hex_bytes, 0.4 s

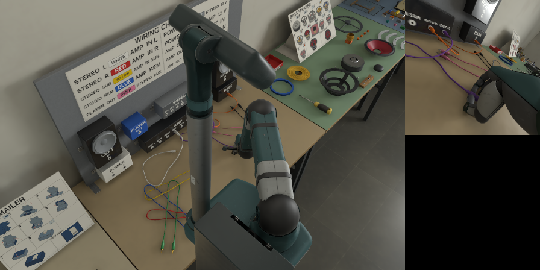R 153 1330 1017, -23 96 17, 27 -10 96, 1, tips 19 34 105, 18 57 108, 7 44 70. Base. Camera 1326, 0 77 64, 100 0 0

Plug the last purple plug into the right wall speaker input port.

7E97FD7FC87D66B606FDF800800800800800800800800800800800800
